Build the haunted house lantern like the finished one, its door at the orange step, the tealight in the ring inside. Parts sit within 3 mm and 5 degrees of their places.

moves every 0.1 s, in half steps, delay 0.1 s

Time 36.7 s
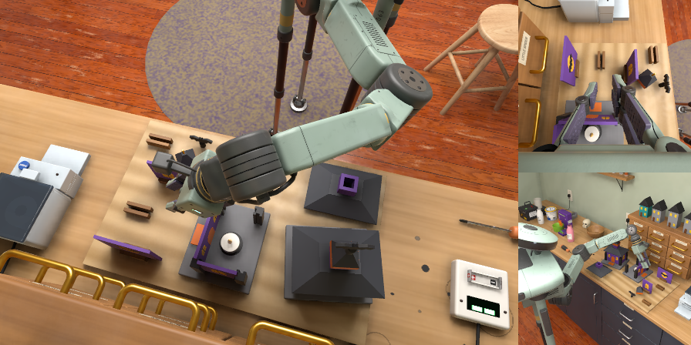C566 R458641307442580515526501597024e561629344

R448508586506502515500
R454514578505500513500
R468522554504500509500
R483524529
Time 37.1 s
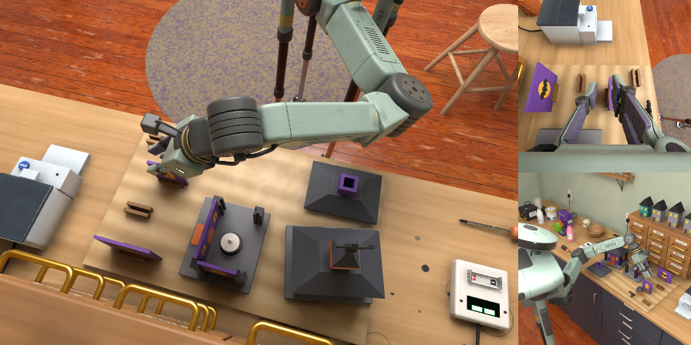C566 R449643322435574517526500597024e563635345

R493518512
R497508505500500502500
R500500500
hold
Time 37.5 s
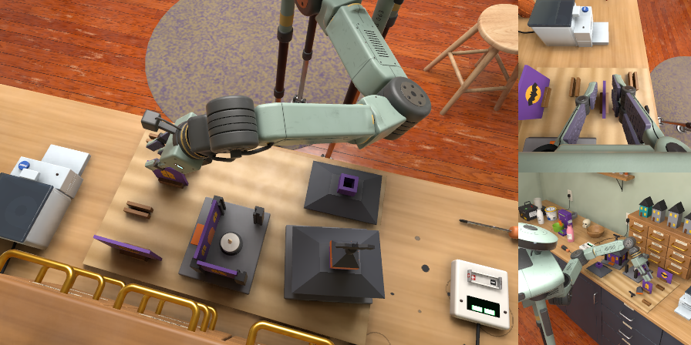C566 R448646324434573518526500596024e564638345

hold
hold
R500518500
R500536498e498528500
R501552498e503538503
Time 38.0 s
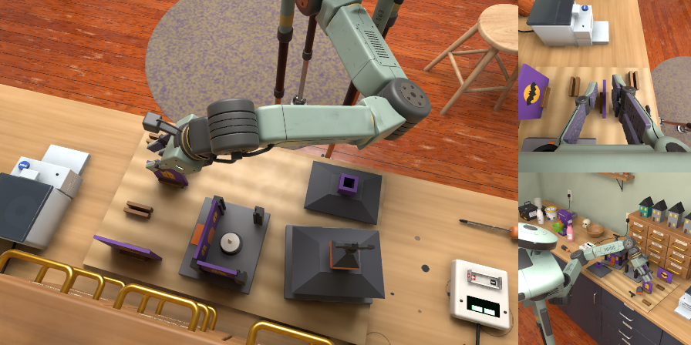C566 R448648324434573518526500596024e564639345

R500556500
R500544502
R500526500
R500512500
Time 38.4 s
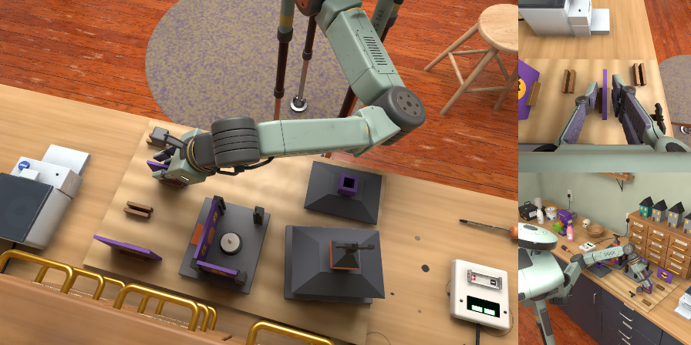C566 R448658324434573518526500596024e566646346

hold
hold
R500500500500502500476
hold
hold
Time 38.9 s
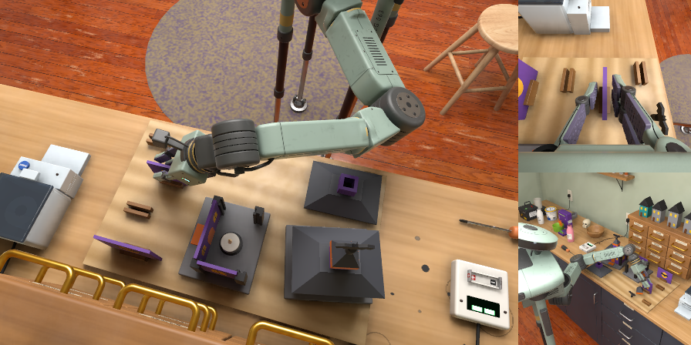C566 R448659324434573518527500596024e566647346

hold
hold
hold
hold
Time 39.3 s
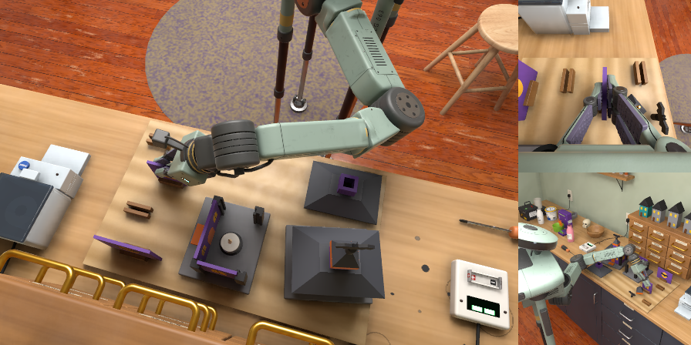C566 R448659324434573519527500596006e565647346

hold
R500498500
R500488500
R500474500
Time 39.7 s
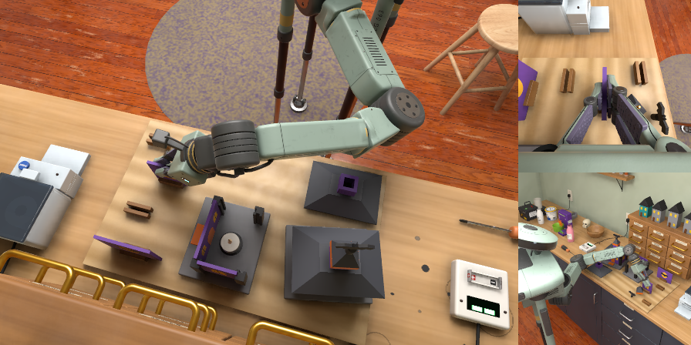C566 R448658324434573519527500596005e565646346

R502452500
R505434497
R516426492
R527430485
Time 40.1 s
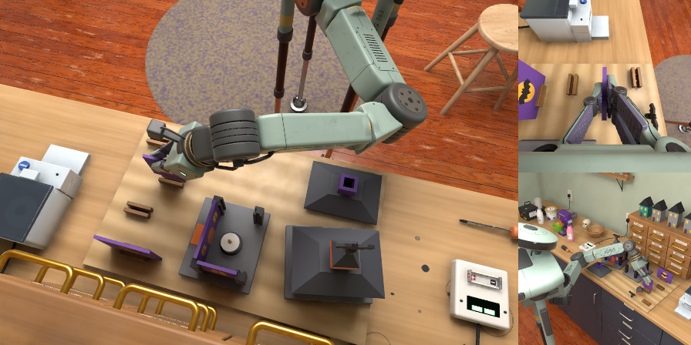C566 R448649324434573519527500596005e564641345

R541438475
R554450470
R571458461
R578470457
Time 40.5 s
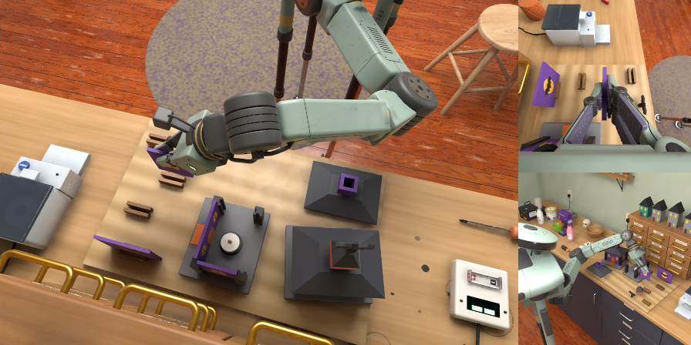C566 R457636319434573518527500596005e567634346

R587480451
R588488449
R585494451
R571502461
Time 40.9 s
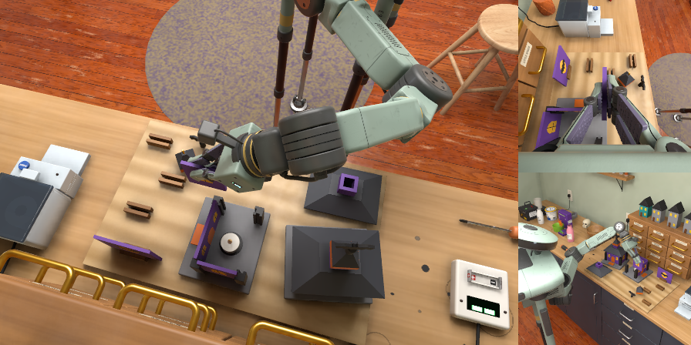C566 R477631307434573519527500596005e575633349

R547512474
R527516485
R509512494
hold
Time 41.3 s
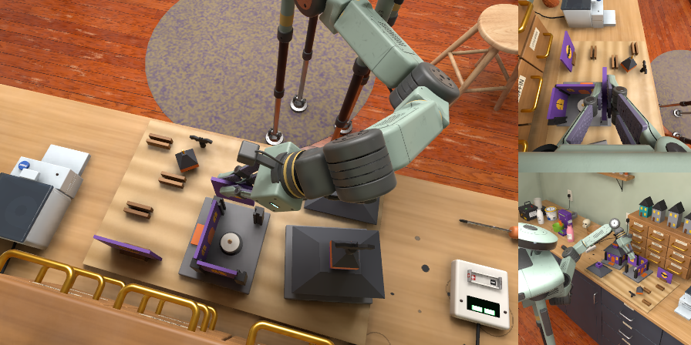C566 R486633303434573519527500596005e577634350

R500502500
hold
hold
R498504500
R498508500
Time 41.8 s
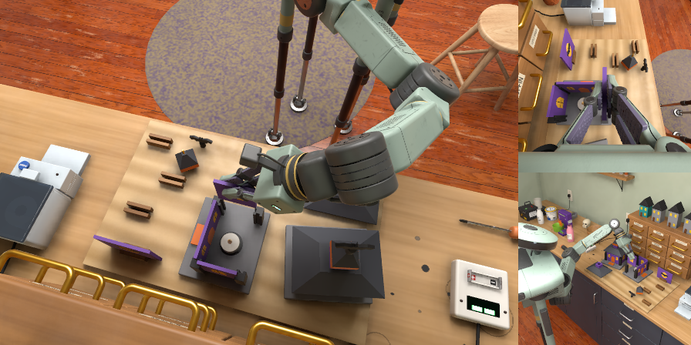C566 R486633302434573519527500596005e577635351

R500512500
R500512500
R500512500
R500512500
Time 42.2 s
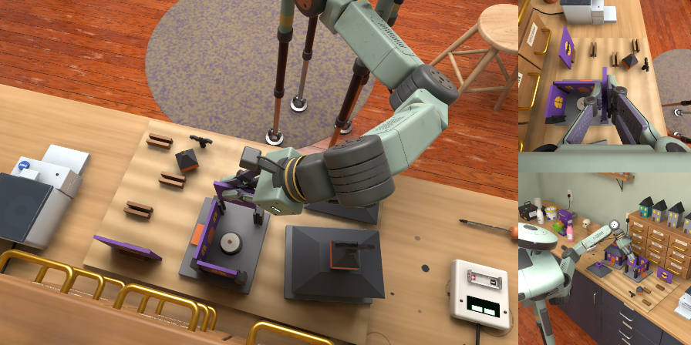C566 R486636302434573519527500596005e577636351

R500512500
R500512500
R500510500
R500510500
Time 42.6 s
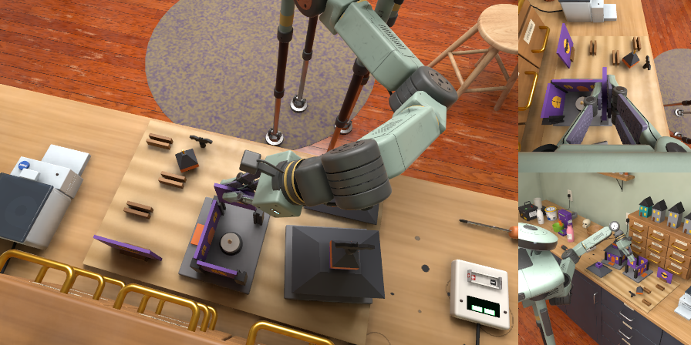C566 R486638302434573519527500596005e578638351

R500510500
R500508500
hold
hold
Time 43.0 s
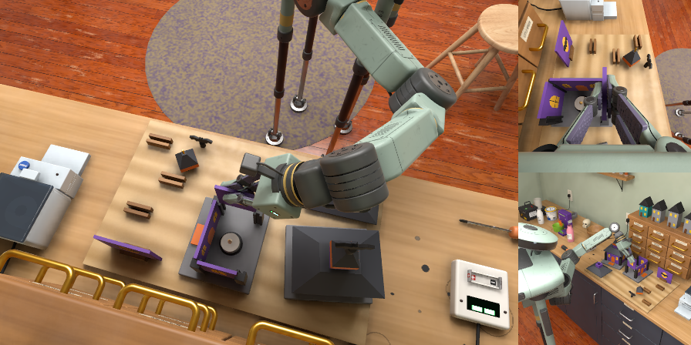C566 R486640302434573519527500596005e578639351

R500514500
R500530500
R500548500
R500560500
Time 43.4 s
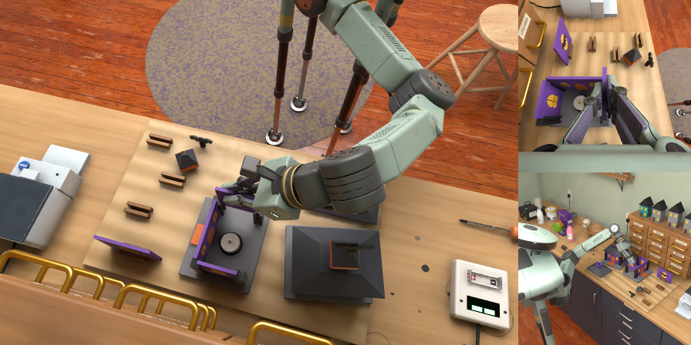C566 R486644302434573518527500596005e579642352

R500552500
R500536500
R500522500
R500514500500498498514
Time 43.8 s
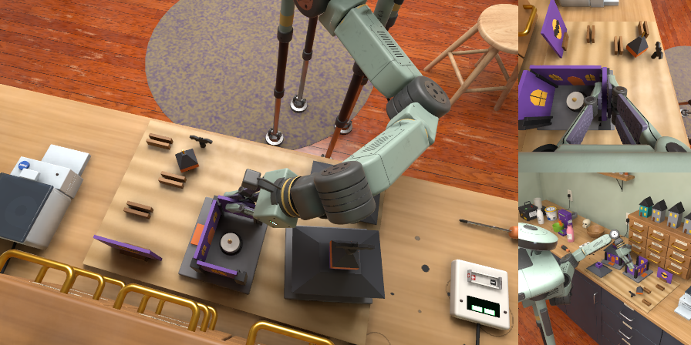C566 R486654302434573519527500596005e580647353

hold
hold
hold
R500498500
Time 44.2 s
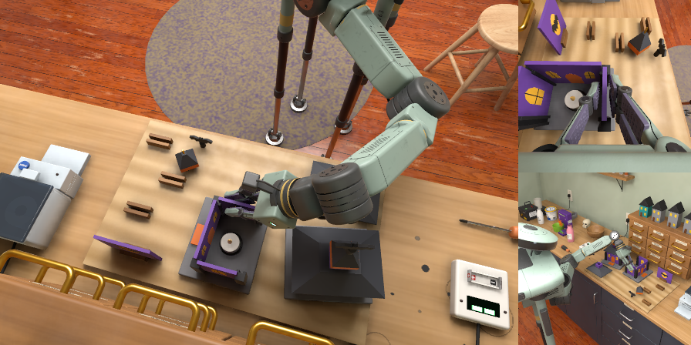C566 R486655302435573518526500596020e580648353

R500488500
R500476500
R500456500
R500442498500500500504
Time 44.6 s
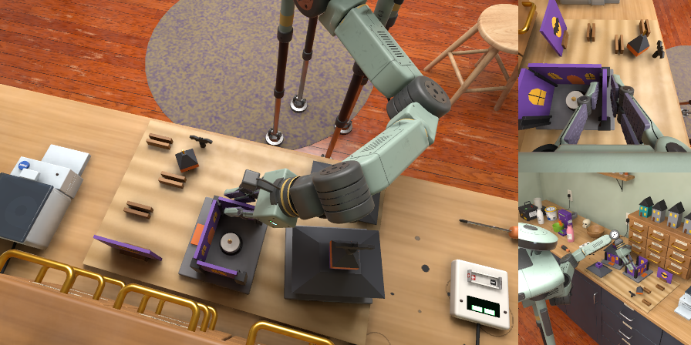C566 R486653302435573518526500596020e580646353

R489444497500500502500
R473458492501500504500
R446474483502500508500
R419484475503500512500
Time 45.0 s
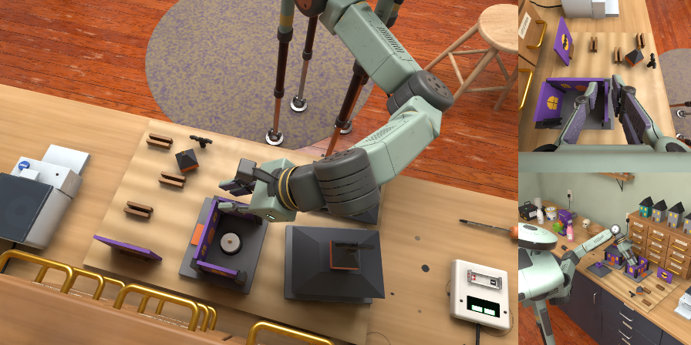C566 R482641301433572518526500596024e574639349

R404494471503500514500
R399498470503500514500
R397500469504500515500
R399500468502498516500
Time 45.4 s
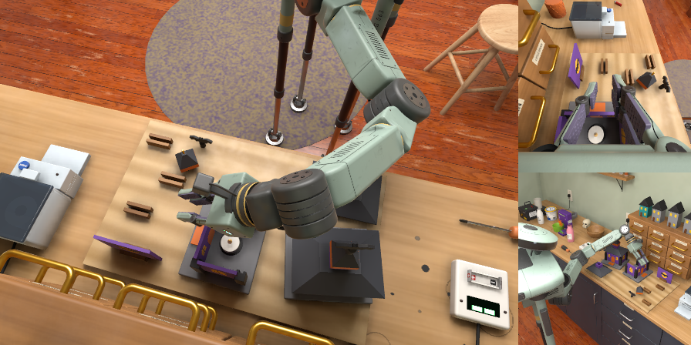C566 R464640296428566521527499596024e562639344

R397502469502498516500
R397504469504498515500
R401510470503498514500
R412516471501498512500
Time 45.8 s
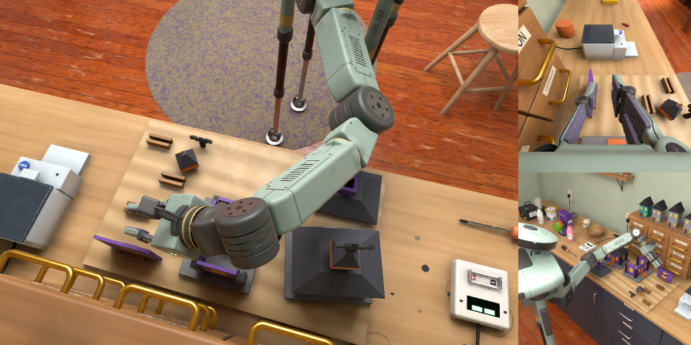C566 R443640289421557523527499596024e544639341

R443524480500498508500
R470528489
R488520495
hold
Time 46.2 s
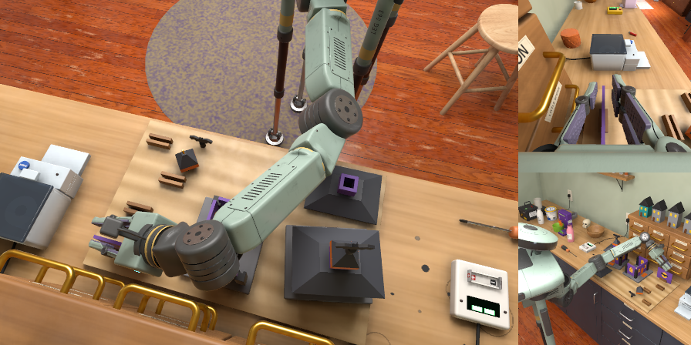C566 R429645285418552523527499596024e531640340

hold
hold
R502516500
R502534500500500502500
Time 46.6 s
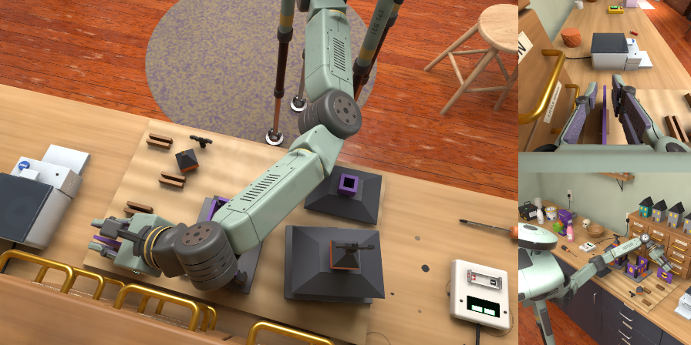C566 R429646285418552523526500596024e532641340

R500550500
R500552500
R500542500
R500528500
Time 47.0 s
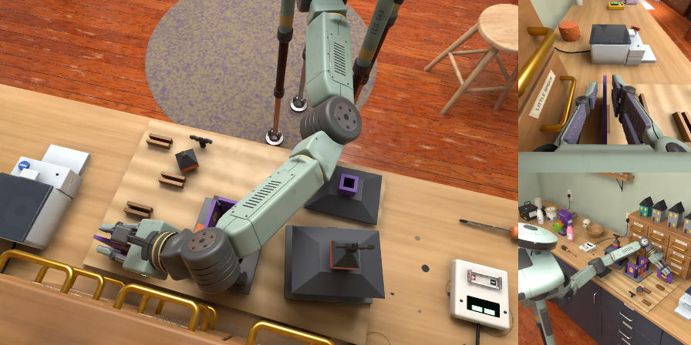C566 R429654285417551523526500596024e533646341

hold
R500502500
R500500500500500500476
hold
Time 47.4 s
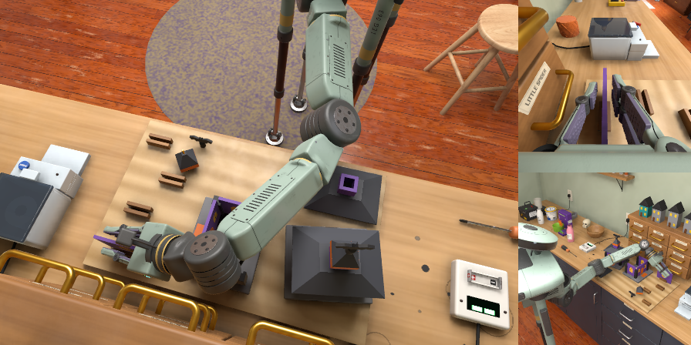C566 R429658285417551523527500596024e533648341

hold
hold
hold
hold
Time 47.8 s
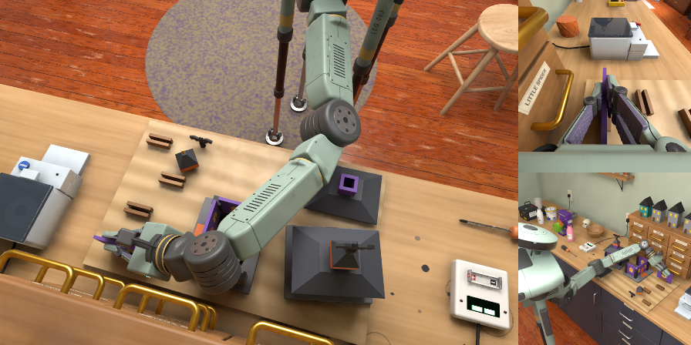C566 R429658285417551523527500596006e533648341

hold
hold
R500498500
R500488500
R500474500
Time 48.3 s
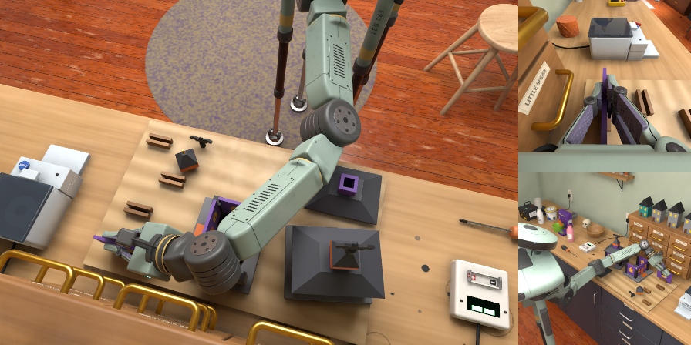C566 R429658285417551523527500596005e533648341

R502452500500496500500
R504438499500490498500
R512438497500480498500
R520444497500470500500
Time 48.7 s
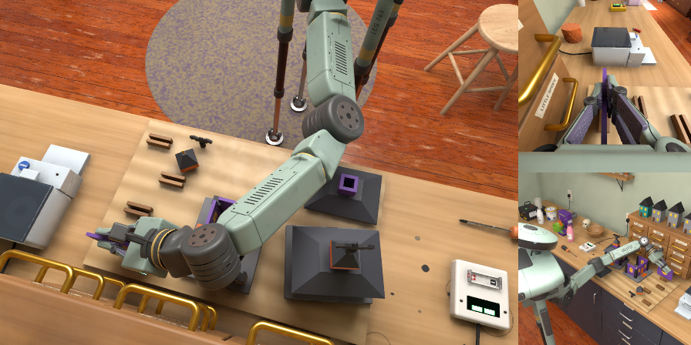C566 R430647285417552518522500598005e537642340

R528452497500464502500
R534454497500462502500
R543460497500462502500
R547468496500464500500
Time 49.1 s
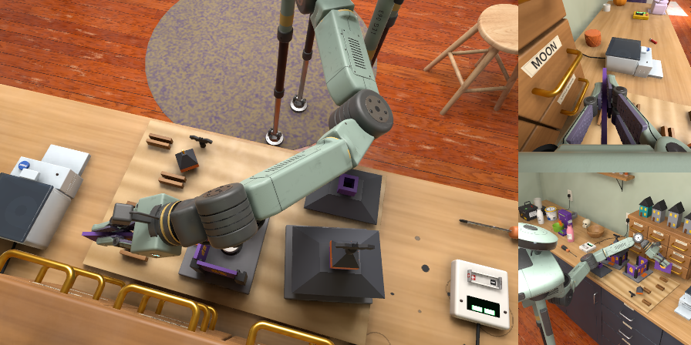C566 R435638284414552498498500600005e549641341

R550474495500464500500
R550478495500462500500
R552480495500462500500
R554484494502462500500
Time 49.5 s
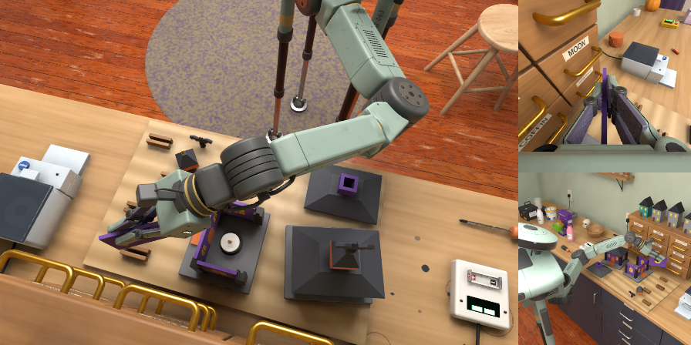C566 R445632283418551475471500596005e565636345

R556488494502462500500
R557490496500462500500
R559492495500462500500
R557494496502462500500
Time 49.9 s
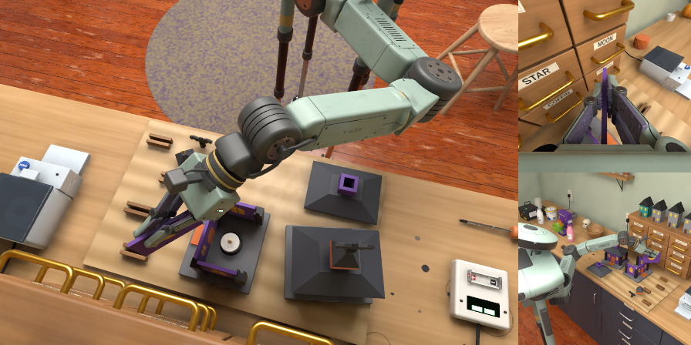C566 R457629282428551453445500584005e577629351

R557494496502462500500
R557496496500462500500
R559498495500462500500
R559498495502460500500
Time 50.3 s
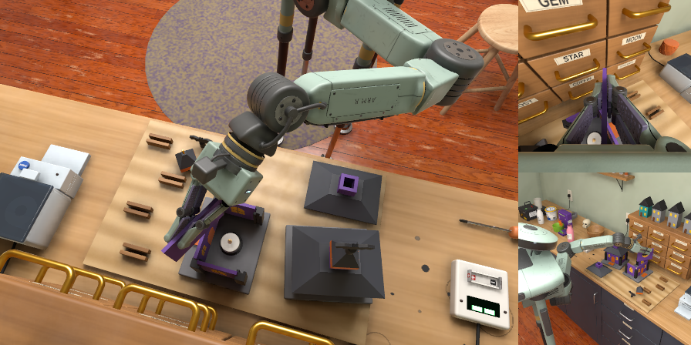C566 R471628281446551433422500563005e585622356

R559498495502460500500
R557502496500462498500
R559506497500466498500
R557512496500470500500
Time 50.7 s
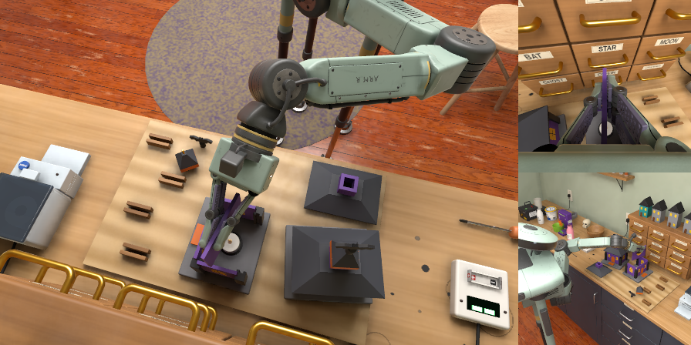C566 R482628280465551422409500541005e586618358

R543520497500480500500
R522526498
R510518499502498500500
hold
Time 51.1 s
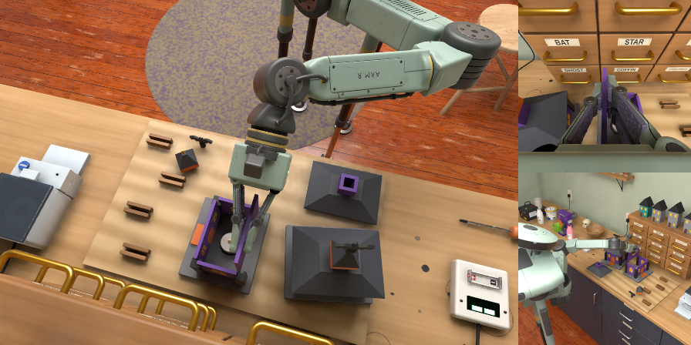C566 R492633280477551417404500527005e589619360

hold
hold
R498502500
R498506500498500500500
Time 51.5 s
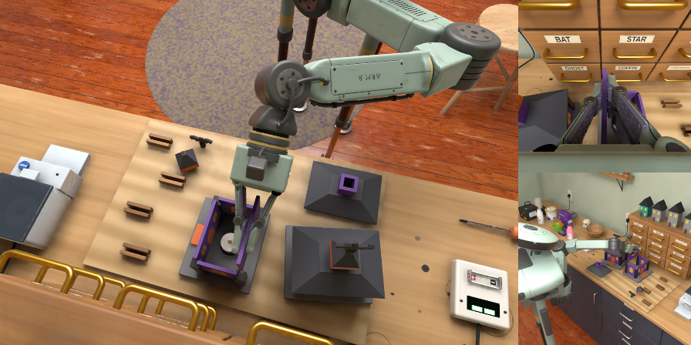C566 R492633280477552418404500527005e589619360

R499512502
R499514502
R500512500
R500510500
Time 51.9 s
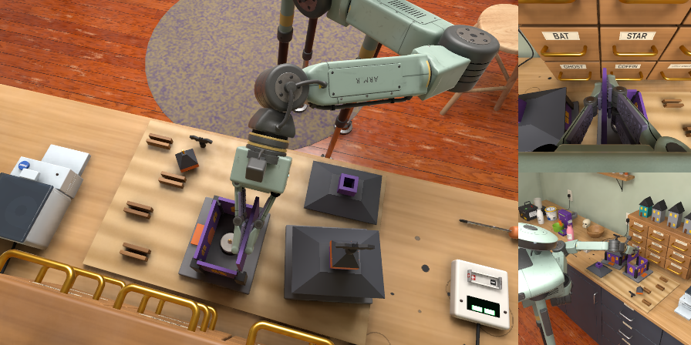C566 R491635280477551417404500527005e589621360

R500512500
R500512500
R500512500500498500500
R500512500
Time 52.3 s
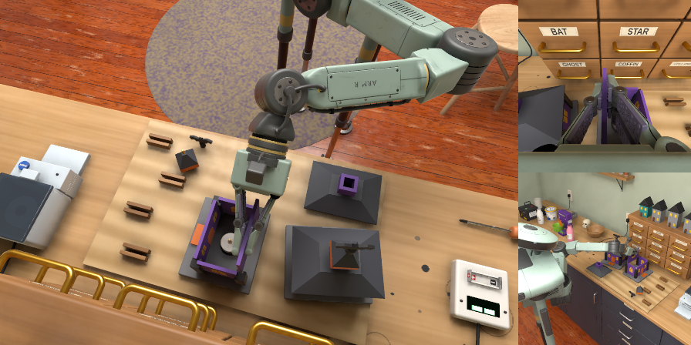C566 R491637280477551417404500527005e590622360

R500512500
hold
hold
hold
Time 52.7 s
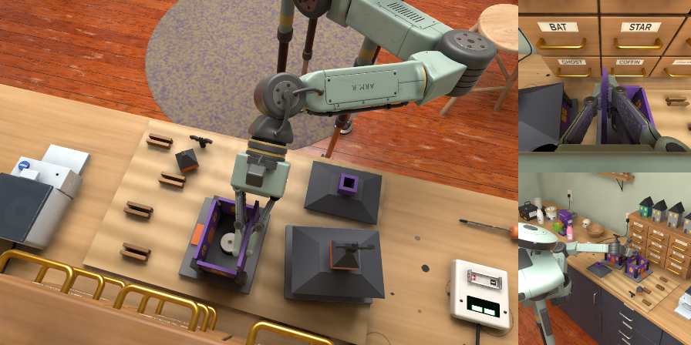C566 R491639280477551417404500526005e590623360

R500514500
R500530500
R500548500
R500558500
R500552500
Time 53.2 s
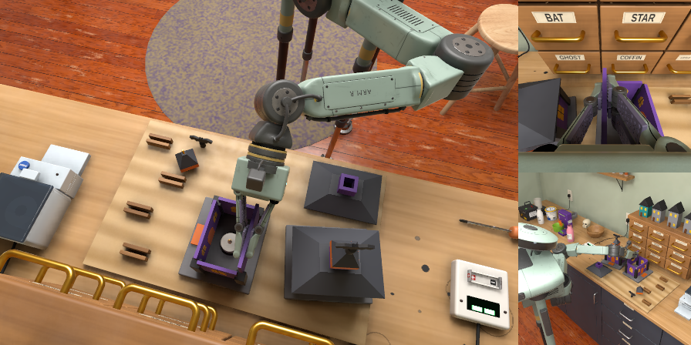C566 R491647280477551417404500526005e590629360

R500538500
R500522500
R500514500500500500514
hold
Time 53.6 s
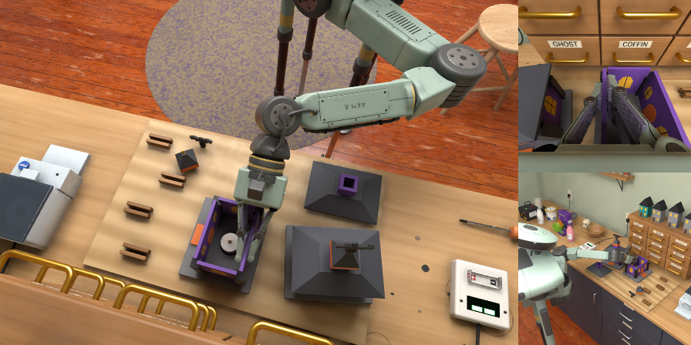C566 R491654280478551417404500526005e590632360

hold
hold
R500498500
R500488500
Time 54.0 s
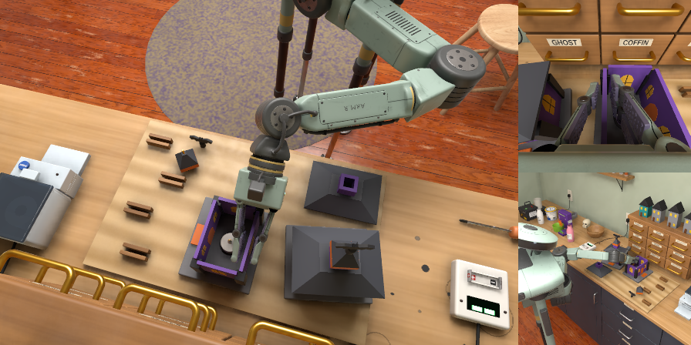C566 R491655280478551417404500526020e591632360

R500474500e498478500
R500454500e500468502
R502440501500500500536e501464504
R516448513e512470514
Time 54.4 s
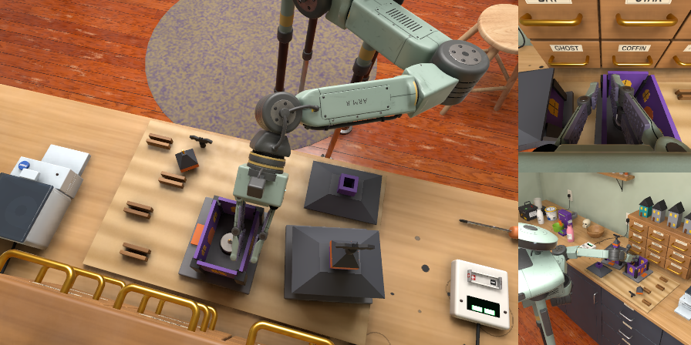C566 R491647280477551417404500526020e590626360

R535466524502500500500
R562478542506500499500
R580488556508500498500
R591496563510498498500
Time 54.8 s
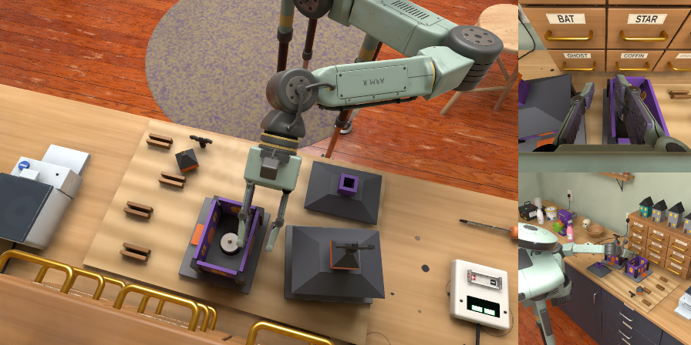C566 R498641285478553418404500526039e596624365

R593500565510498498500
R593504565510500498500e566502597
R593506565510500498500e561508602
R595510564510498498500
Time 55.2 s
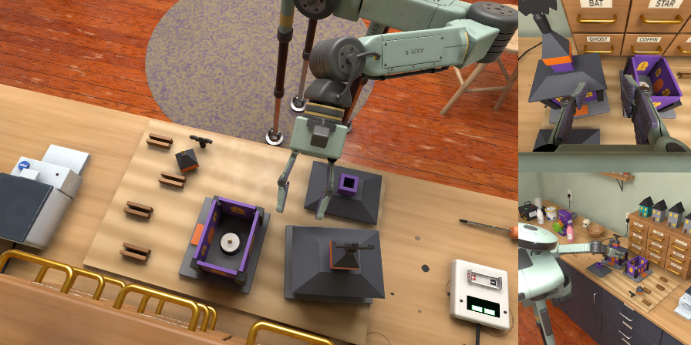C566 R518640299479558421403500526056e611625384

R593518565512498497500
R585528559510498498500
R573538551510500498500
R545544532
